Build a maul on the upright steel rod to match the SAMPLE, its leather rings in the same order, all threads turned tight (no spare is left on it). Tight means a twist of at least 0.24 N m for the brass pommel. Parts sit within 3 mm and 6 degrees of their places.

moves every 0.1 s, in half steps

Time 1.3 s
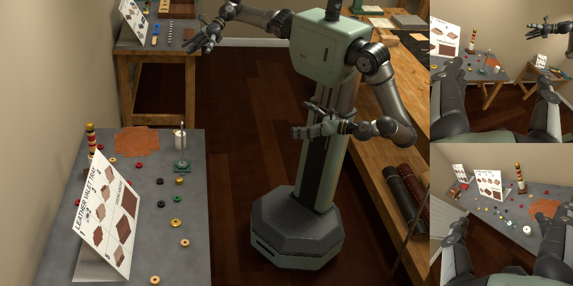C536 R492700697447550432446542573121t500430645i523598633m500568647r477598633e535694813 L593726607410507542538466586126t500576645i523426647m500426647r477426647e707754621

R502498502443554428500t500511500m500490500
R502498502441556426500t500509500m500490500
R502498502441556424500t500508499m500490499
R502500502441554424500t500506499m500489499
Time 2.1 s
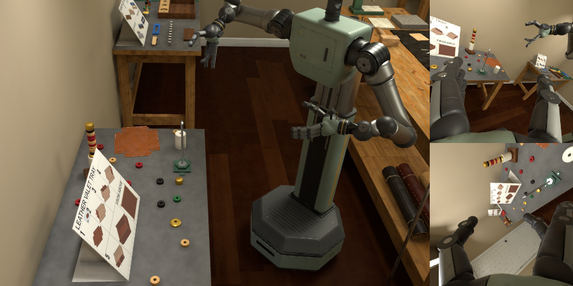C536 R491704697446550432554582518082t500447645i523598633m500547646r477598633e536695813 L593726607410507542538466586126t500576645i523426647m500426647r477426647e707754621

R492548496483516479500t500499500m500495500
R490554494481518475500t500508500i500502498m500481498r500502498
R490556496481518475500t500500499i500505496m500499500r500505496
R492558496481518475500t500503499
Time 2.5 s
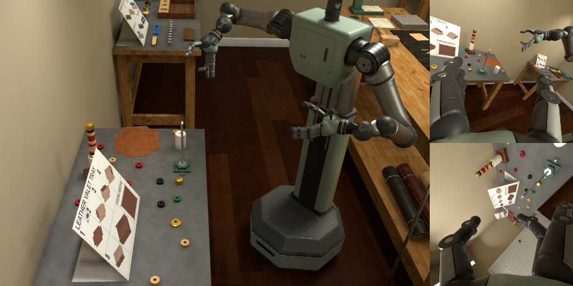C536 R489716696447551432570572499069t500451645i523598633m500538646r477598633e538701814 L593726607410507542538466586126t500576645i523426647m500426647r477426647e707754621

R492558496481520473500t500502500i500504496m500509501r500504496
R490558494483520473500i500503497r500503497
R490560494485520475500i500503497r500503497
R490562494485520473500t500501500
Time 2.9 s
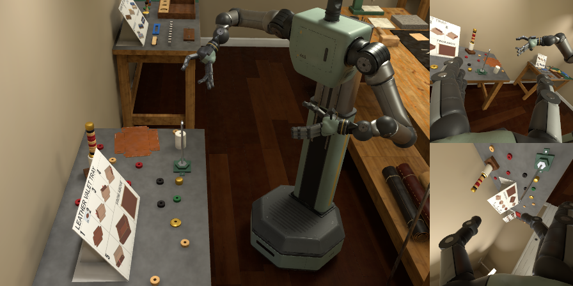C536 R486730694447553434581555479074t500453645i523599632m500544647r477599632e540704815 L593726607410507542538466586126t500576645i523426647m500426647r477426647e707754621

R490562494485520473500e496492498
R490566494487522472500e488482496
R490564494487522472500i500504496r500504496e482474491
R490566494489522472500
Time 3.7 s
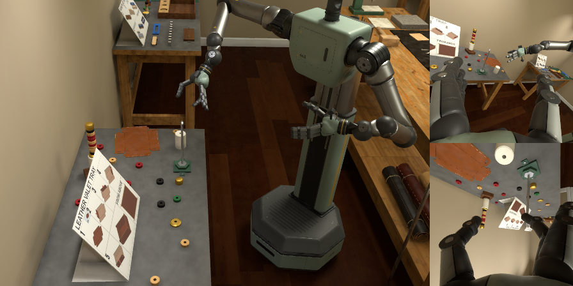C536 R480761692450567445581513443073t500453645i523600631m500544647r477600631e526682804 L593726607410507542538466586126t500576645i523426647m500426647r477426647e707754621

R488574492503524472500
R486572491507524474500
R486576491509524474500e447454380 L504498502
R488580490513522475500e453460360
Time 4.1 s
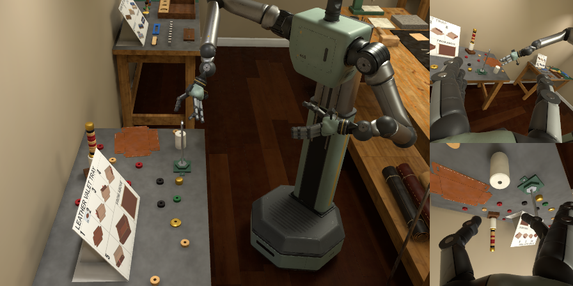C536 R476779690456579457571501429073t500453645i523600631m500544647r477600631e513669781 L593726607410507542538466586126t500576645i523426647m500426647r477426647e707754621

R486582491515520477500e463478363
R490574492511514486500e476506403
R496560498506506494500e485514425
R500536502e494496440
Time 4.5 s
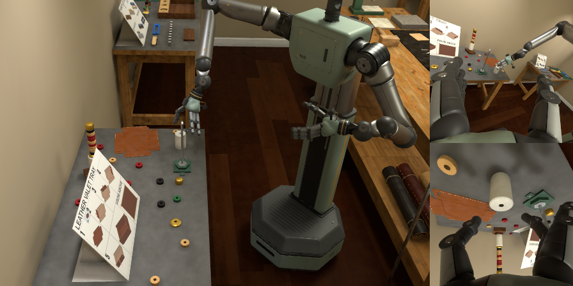C536 R475794689460586467565500424073t500453645i523600631m500544647r477600631e506668758 L593726607410507542538466586126t500576645i523426647m500426647r477426647e708754621

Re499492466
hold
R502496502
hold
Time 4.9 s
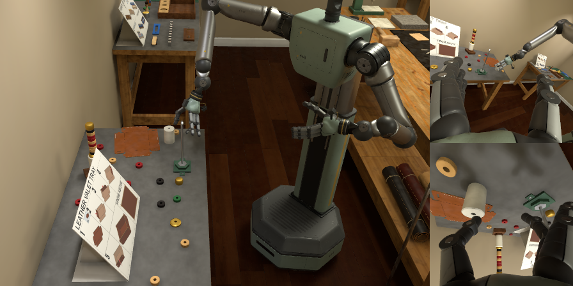C536 R475795689460585466565500424073t500453645i523600631m500544647r477600631e506667754 L593726607410507542538466586126t500576645i523426647m500426647r477426647e708755621

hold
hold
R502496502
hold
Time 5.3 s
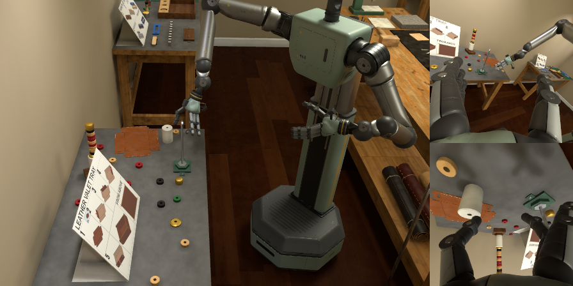C536 R475795689460585466565500424073t500453645i523600631m500544647r477600631e506667754 L593726607410507542538466586126t500576645i523426647m500426647r477426647e708755621

hold
R502496502
R498476510500504500500
R491454522500508500500
R482436541500514500500
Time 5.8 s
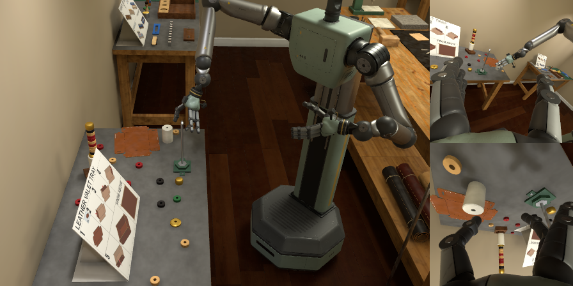C536 R474790691459585468563500422073t500453645i523600631m500544647r477600631e508664758 L593726607410507543538466586126t500576645i523426647m500426647r477426647e707755621

R470430557500516500500
R457442572500518500500e522470563
R449458576500518500500e522480559
R456474562500514500500
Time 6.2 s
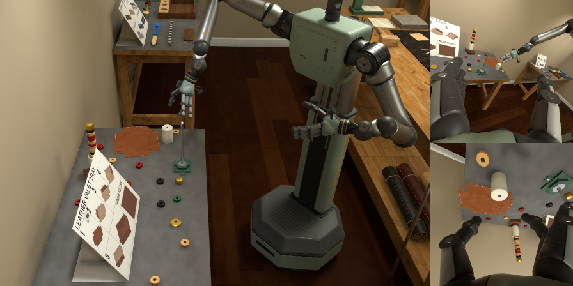C536 R465777705456585473552500415073t500453645i523600631m500544647r477600631e513657772 L593726607410507542538466586126t500576645i523426647m500426647r477426647e708754621

R468484543500510500500
R483490523500506500500
hold
hold
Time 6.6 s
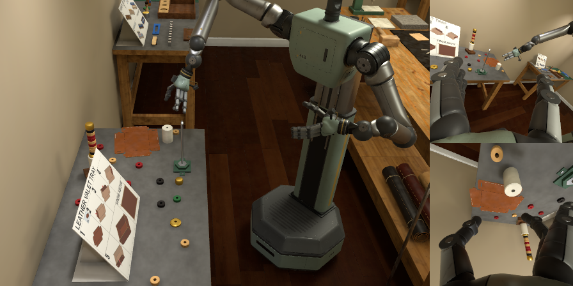C536 R460775711455585475548499412073t500453645i523600631m500544647r477600631e515657777 L593726607410507542538466586126t500576645i523426647m500426647r477426647e707754621

hold
hold
hold
R500496504
R496490508500502502500
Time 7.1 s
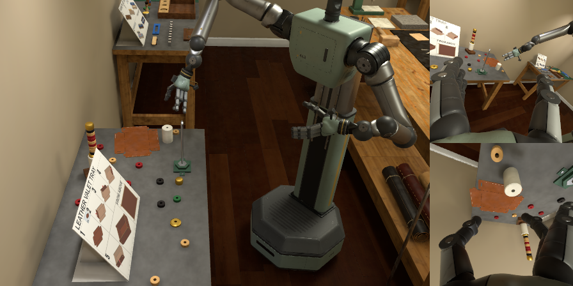C536 R460775712455585475548500412073t500453645i523600631m500544647r477600631e515657777 L593726607410507542538466586126t500576645i523426647m500426647r477426647e707754621

R491484514500504504500
R485478521500504504500
R479472527498506504500e511502530
R477470533496508504500e516508541
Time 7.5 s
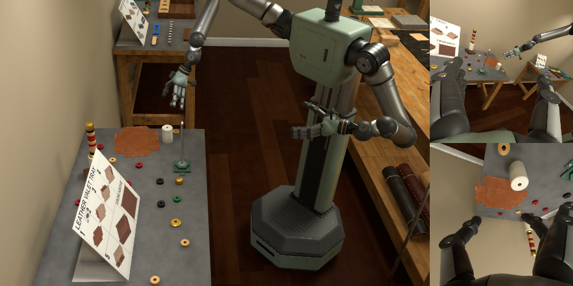C536 R456771715451584476545501411073t500453645i523600631m500544647r477600631e517656782 L593726607410507542538466586126t500576645i523426647m500426647r477426647e708754621

R475468539496508506500e518510543
R475466539496508506500e520514545
R477464537496510504500e522520547
R481468535496510502500e522526547
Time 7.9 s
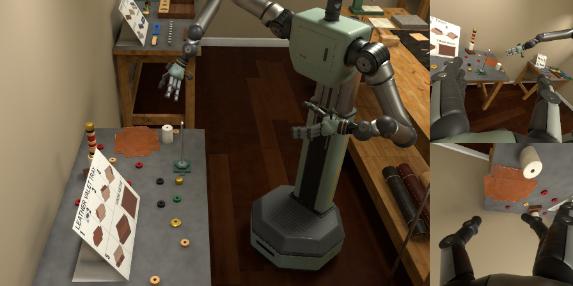C536 R451764724447581477539499408073t500453645i523600631m500544647r477600631e522660793 L593726607410507543538466586126t500576645i523426647m500426647r477426647e708754621

R485472533494508502500e522532547
R489476526492508502500e520540543
R495482516492506500500e520548541
R498488506490504500500e515554533
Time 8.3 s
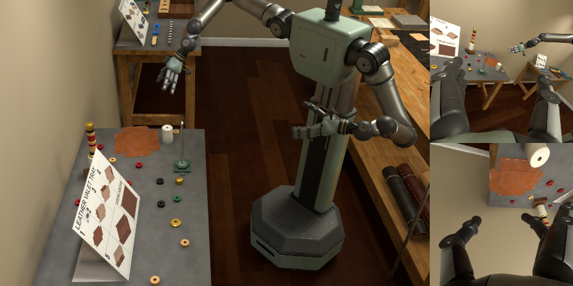C536 R448759729445580475534494406073t500453645i523600631m500544647r477600631e527668803 L593726607410507543538466586126t500576645i523426647m500426647r477426647e708754621

R500512510496500500500e513570530
R506540512504496498500e507592522
R514558499508492496500e502604510 Le500496502
R519560481508488496500e498604494
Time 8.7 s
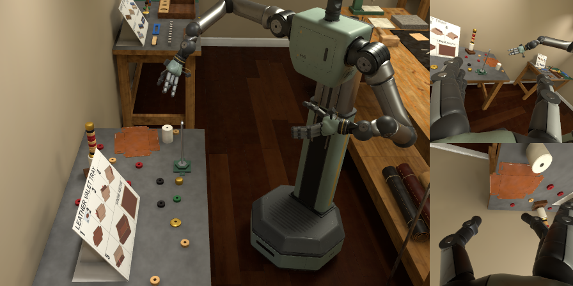C536 R448766730447581474536494407073t500453645i523600631m500544647r477600631e529686807 L593726607410507542538466586126t500576645i523426647m500426647r477426647e707754621

R524558459506482496500e495600484
R528550447508480496500e491588472
R530540435506478496500e487578462
R527530433506478498500e486566460
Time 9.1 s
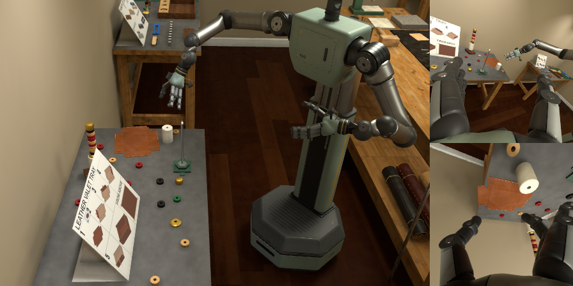C536 R454778719454584471550497413073t500453645i523600631m500544647r477600631e527705802 L593726607410507542538466586126t500576645i523426647m500426647r477426647e707754621

R530526435506480498500e486556458
R524516441504482498500
R520510449504484500500
R517506461502486500500
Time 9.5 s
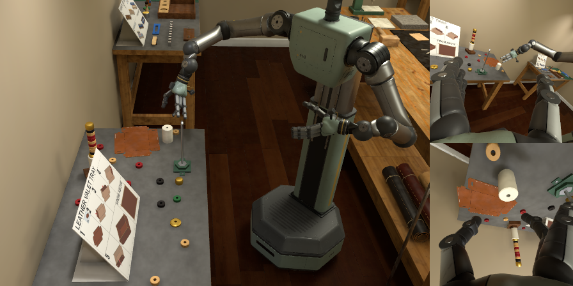C536 R459782706460586468562499421073t500453645i523600631m500544647r477600631e524715794 L593726607410507542538466586126t500576645i523426647m500426647r477426647e708754622

R513502473502490500500
R508500490
hold
R502498500
hold
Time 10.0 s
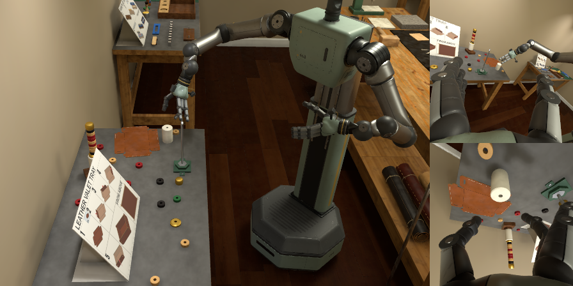C536 R460783702461586467565500424073t500453645i523600631m500544647r477600631e523717791 L593726607410507542538466586126t500576645i523426647m500426647r477426647e708754622

hold
R498508494t500503500i500502498m500497500r500502498
R492520490498500502500t500505500m500495500
R492532488
R492544490t500505500i500503497m500495500r500503497
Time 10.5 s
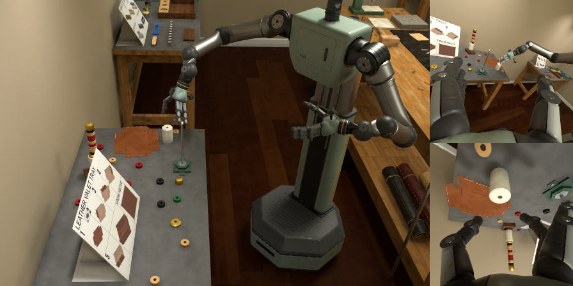C536 R458787700461586466565500424066t500457645i523599632m500541647r477599632e524720789 L593726607410507542538466586126t500576645i523426647m500426647r477426647e708754622

R496548492t500504500m500495500
R498550498t500505500m500495500
R500550500t500505500m500495500
R502550500t500505500m500495500
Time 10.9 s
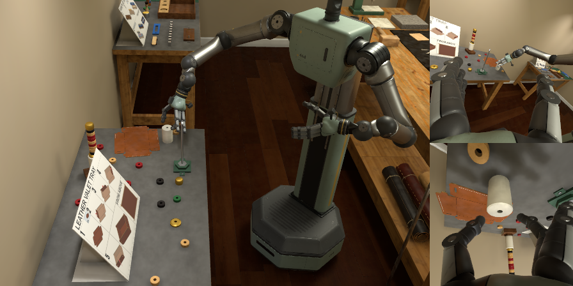C536 R457799699461586466565500424056t500462645i523599633m500535647r477599633e525725787 L593726607410507542538466586126t500576645i523426647m500426647r477426647e708754622

R502534498t500505500m500495500
R502522500t500501500m500495500
R502508500t500499500m500495500
R502502500500498500500m500495500
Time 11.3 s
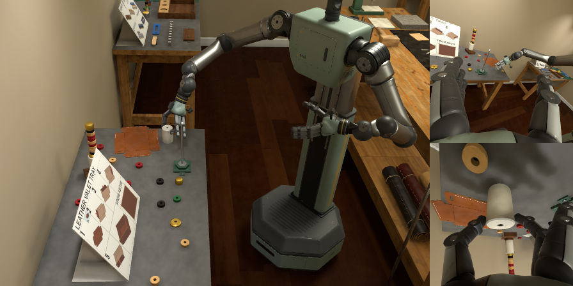C536 R457805699461585466565500424049t500464645i523599633m500530647r477599633e526727786 L593726607410507542538466586126t500576645i523426647m500426647r477426647e708754622

R502498500500496500500t500506499m500493498
R502494502t500516497i500501499m500479494r500501499
R502474502t500526493i500498502m500467487r500498502
R502448498t500527492i500495504m500464484r500495504
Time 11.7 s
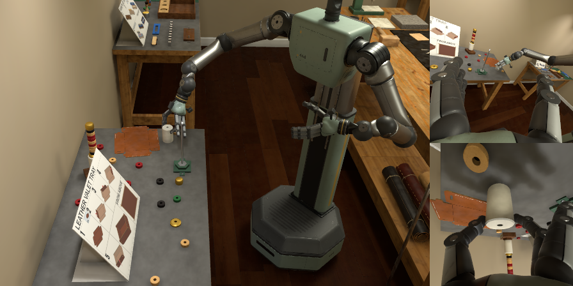C536 R457803699461586466566500425045t500466645i523597634m500528646r477597634e525726786 L593726607410507542538466586126t500576645i523426647m500426647r477426647e708754622

R507424486500502500500t500528491i500494504m500462483r500494504
R515408471500504500500i500494504r500494504
R518404459i500494504r500494504
R522408451i500493504r500493504
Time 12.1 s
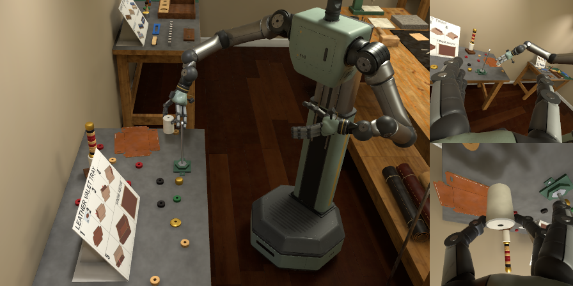C536 R460785693461585466565500424044t500466645i523590639m500528646r477590639e522722784 L593726607410507542538466586126t500576645i523426647m500426647r477426647e708754622

R522410449
R522410449i500495503r500495503e466478449
R524412447i500495503r500495503e460458450
R526412445e458442448
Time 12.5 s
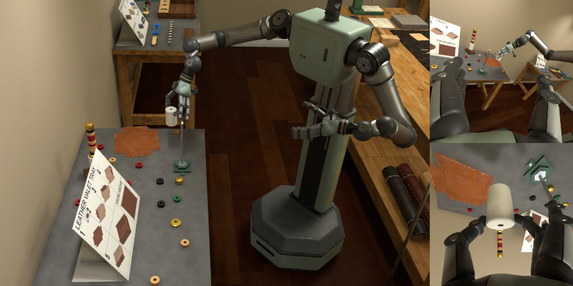C536 R464766681461585466565500424044t500467645i523584643m500528646r477584643e515717774 L593726607410507542538466586126t500576645i523426647m500426647r477426647e707754621

R526414443500500500500e462438445
R526416443e466436441
R528418439e468422441
R528420437e472406443
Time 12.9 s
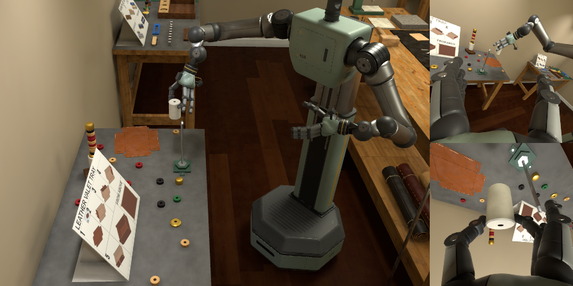C536 R469749668461585466565500424044t500467645i523581644m500528646r477581644e507702762 L593726607410507542538466586126t500576645i523426647m500426647r477426647e708754622

R528424437e480406441
R528428435e487414434
R528436439e496424438 Le498498498
R524444447e500438444
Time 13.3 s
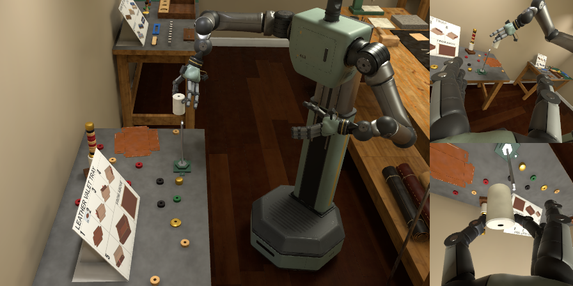C536 R475734654461585466565500424044t500467645i523581644m500528646r477581644e504683749 L593726607410507542538466586126t500576645i523426647m500426647r477426647e707754622

R520456457e504450452
R517468465e505464462
R511484480e503480478
R506498492e502488492
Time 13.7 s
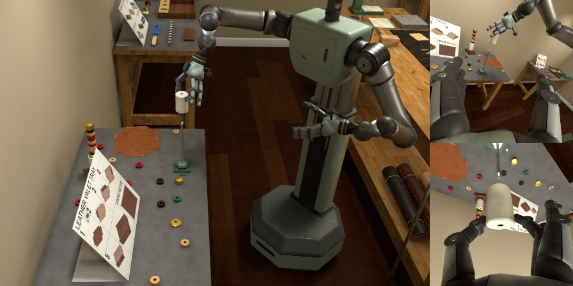C536 R478727646461585466565500424044t500467645i523581644m500528646r477581644e505675742 L593726607410507542538466586126t500576645i523426647m500426647r477426647e707754622

R502510504e500496502
R502506504e500496504
Re502488500
R502500502
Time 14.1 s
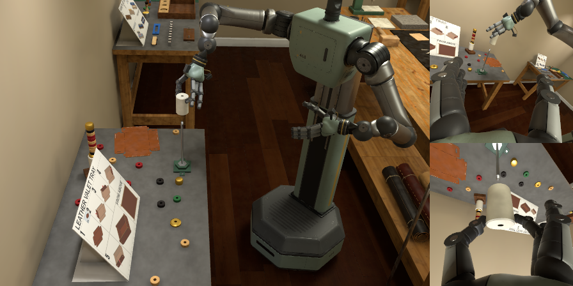C536 R478730646461586466565500424044t500467645i523581644m500528646r477581644e505673742 L593726607410507542538466586126t500576645i523426647m500426647r477426647e707754622

hold
hold
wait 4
R502498504
hold
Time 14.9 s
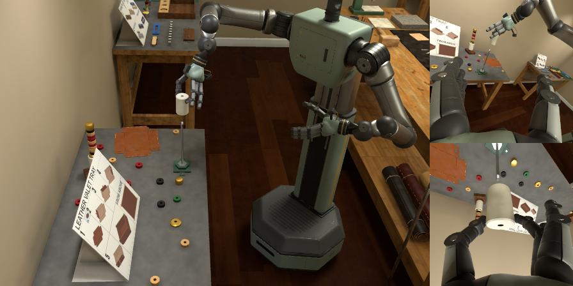C536 R478730646461586466565500424044t500467645i523581644m500528646r477581644e505673742 L593726607410507542538466586126t500576645i523426647m500426647r477426647e707755622

hold
hold
R500510502e502490500
R500524502e502486500
R500534504e500494504
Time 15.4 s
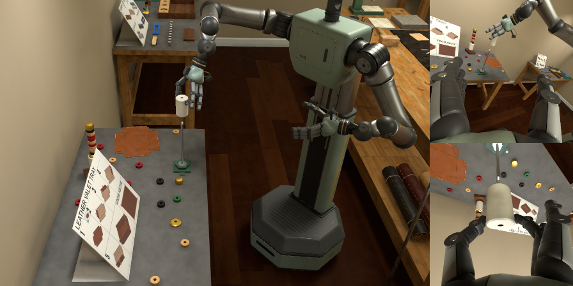C536 R478733646461586466565500424044t500467645i523581644m500528646r477581644e505671743 L593726607410507542538466586126t500576645i523426647m500426647r477426647e707755621

R500538504e500498502
R500532504e500502498
R500520502
R502512502
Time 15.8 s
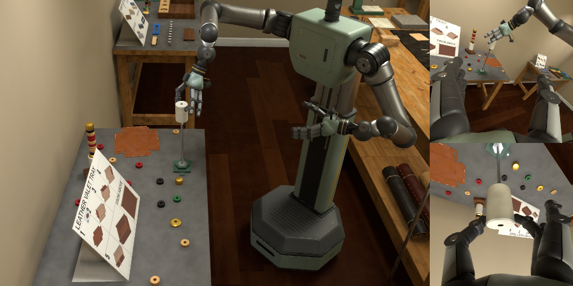C536 R477740646461586466565500424044t500467645i523581644m500528646r477581644e505671744 L593726607410507542538466586126t500576645i523426647m500426647r477426647e707754622

R502510504
R502506502
R500504502
hold
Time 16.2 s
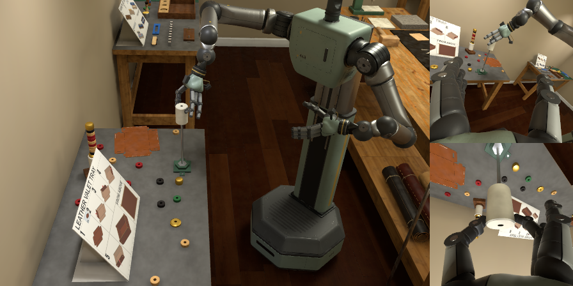C536 R477742646461586466565500424044t500467645i523581644m500528646r477581644e505673744 L593726607410507542538466586126t500576645i523426647m500426647r477426647e707754622

R502498502
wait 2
R502518502
R500542502
R500566502
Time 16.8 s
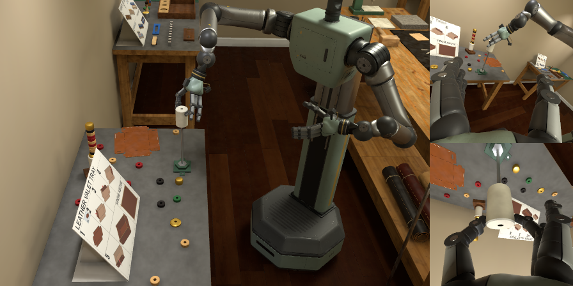C536 R477747646461586466565500424044t500467645i523581644m500528646r477581644e505675743 L593726607410507542538466586126t500576645i523426647m500426647r477426647e707754622

R500578500
R502586502
R502586502e498540492
R500586502e498538492
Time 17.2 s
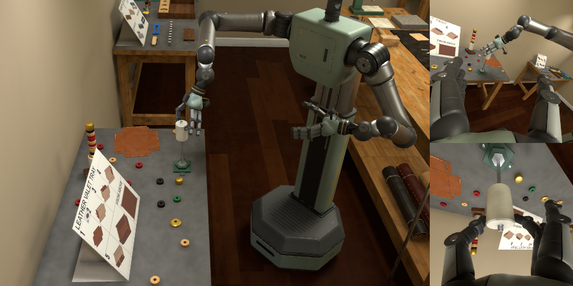C536 R477766646461586466565500424044t500467645i523581644m500528646r477581644e504684742 L593726607410507542538466586126t500576645i523426647m500426647r477426647e707754622

R500584502e502540490
R502586502e503542486
R502586502
R500586502
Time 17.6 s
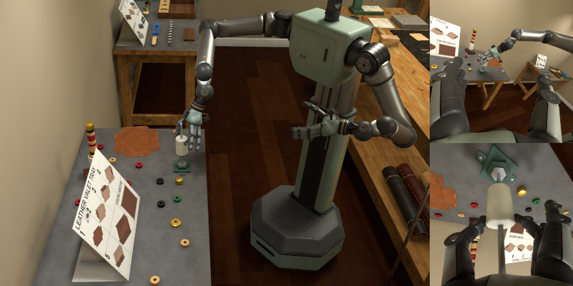C536 R477785646461586466565500424044t500467645i523581644m500528646r477581644e505693740 L593726607410507542538466586126t500576645i523426647m500426647r477426647e707754622

R502582502
R502556502
R500528500
R500508500
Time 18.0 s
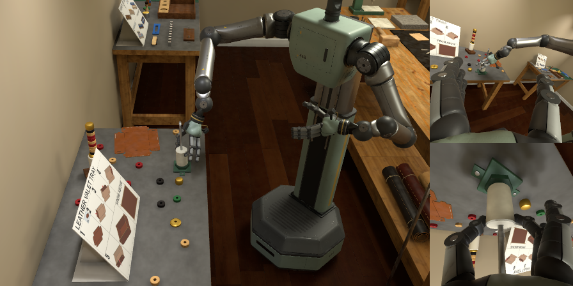C536 R477799646461586466565500424044t500467645i523581644m500528646r477581644e506701738 L593726607410507542538466586126t500576645i523426647m500426647r477426647e707754622

hold
hold
hold
hold
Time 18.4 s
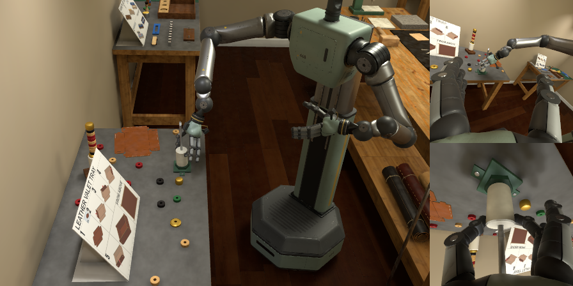C536 R477799646461586466565500424044t500467644i523581644m500528646r477581644e506701738 L593726607410507542538466586126t500576645i523426647m500426647r477426647e707754622

Li500495498r500495498
Li500487494r500487494
Li500481490r500481490
Li500485491r500485491
Li500487491r500487491
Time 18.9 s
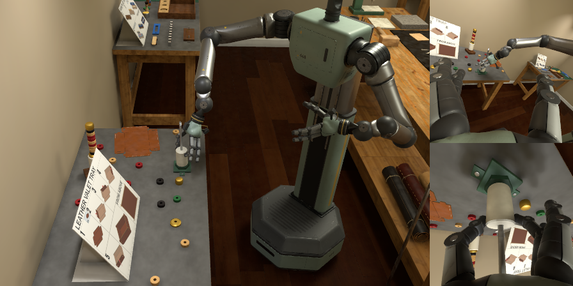C536 R477799646461586466565500424044t500467644i523581644m500528646r477581644e506701738 L593726607410507542538466586126t500576645i523409638m500426647r477409638e707754622

Li500488491r500488491
hold
hold
Rt500520495m500470489
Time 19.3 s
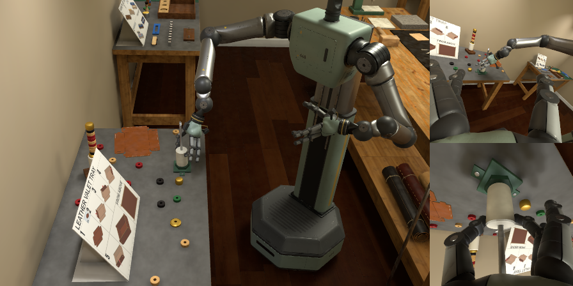C536 R477799646461586466565500424044t500467644i523581644m500528646r477581644e506701738 L593726607410507542538466586126t500576645i523398629m500426647r477398629e707754622

R500502502500498500500t500507499m500489498
R500502502500496500500t500499500m500500501
Rm500501500
R500502500500496500500
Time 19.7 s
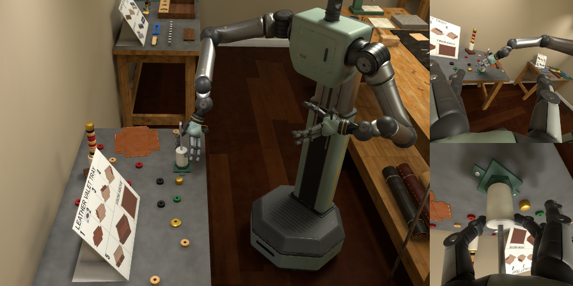C536 R477799646461586465566500425048t500465645i523581644m500530647r477581644e506701738 L593726607410507542538466586126t500576645i523397629m500426647r477397629e707754622

R502500502t500499500m500500499
R515494513t500497500m500502500
R531490527500502502500t500493500i500507496m500508500r500507496
R546486540500504502500t500489500i500512493m500512500r500512493e497492528
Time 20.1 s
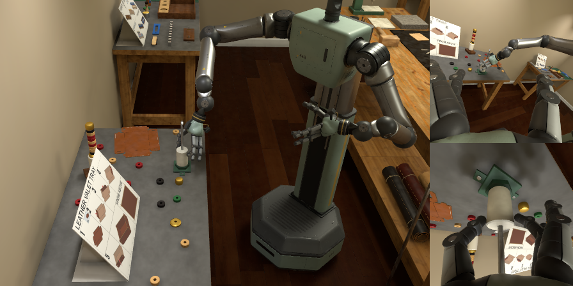C536 R480799649461585465567500426053t500462645i523582644m500533647r477582644e505700741 L593726607410507542538466586126t500576645i523397629m500426647r477397629e707754622

R552482550500504500500t500489500i500516489m500513500r500516489e495486538
R536464557502500496500t500489500i500513490m500511500r500513490e496472546
R514446559506496494500t500494500i500508493m500507500r500508493e496464554
R496430560510492492500t500498500r500507494e498458556
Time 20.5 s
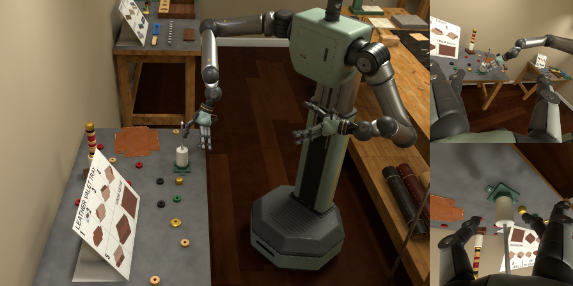C536 R488791660463587467567500426078t500451645i523595636m500546647r477595636e505695752 L593726607410507543538466586126t500576645i523397629m500426647r477397629e707754622

R488426556510490490500e502454552
R488438543508492490500i500506495r500506495e503464538
R491458530508494494500i500506495r500505495
R495478516i500506495
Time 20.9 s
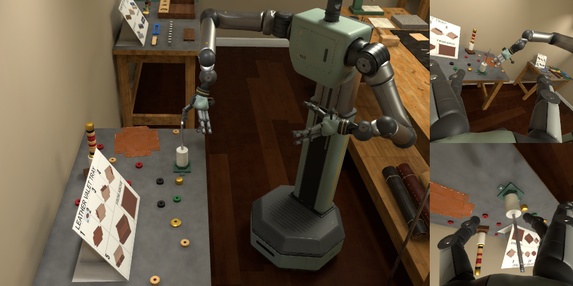C536 R486778670471591470571500430079t500451645i523598633m500547647r477599632e505687762 L593726607410507542538466586126t500576645i523397629m500426647r477397629e707755621

Rr500504497
R500498500500500498500r500502498
Rr500504496
Rr500502498
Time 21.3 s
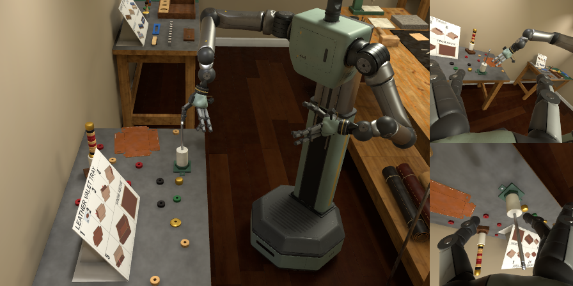C536 R486778670472591470572500430079t500451645i523602630m500547647r477601630e505687762 L593726607410507542538466586126t500576645i523397629m500426647r477397629e707755621

B500500499
B504501492
B512503479
R500500500 B520505465
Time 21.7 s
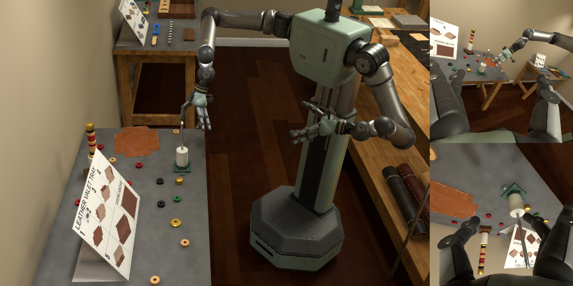C536 R484777674470591471570500428079t500451645i523602630m500547647r477603629e505687764 L589726607411507545540466585126t500576645i523397629m500426647r477397629e703755618

B527506452
B533507442
B538508433
B540508429
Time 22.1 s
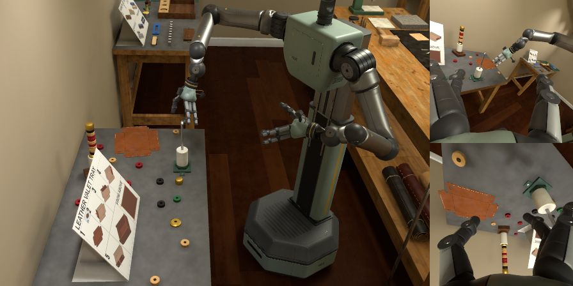C536 R470778690466591477556500417079t500451645i523602630m500547647r477603629e507687775 L562726606420507560554466577126t500576645i523397629m500426647r477397629e677755597

B540508428
B538507431
B536507435
B530506446
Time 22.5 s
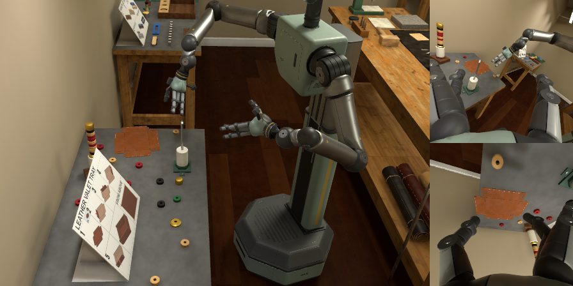C536 R457778713462591484538500407079t500451645i523602630m500547647r477603629e512687790 L530726612434507575569466563126t500576645i523397629m500426647r477397629e641755580

B524505457
B516504470
B509502484
hold
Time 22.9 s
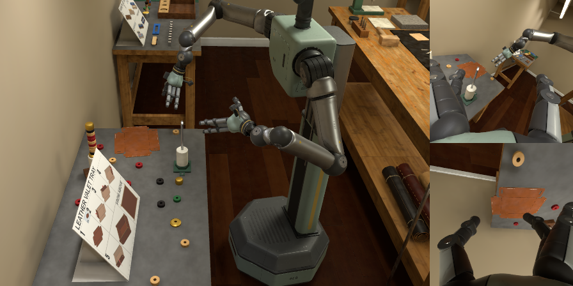C536 R453778725461591488529500404079t500451645i523602630m500547647r477603629e516687796 L516726618442507581575466556126t500576645i523397629m500426647r477397629e623755575

hold
hold
hold
hold
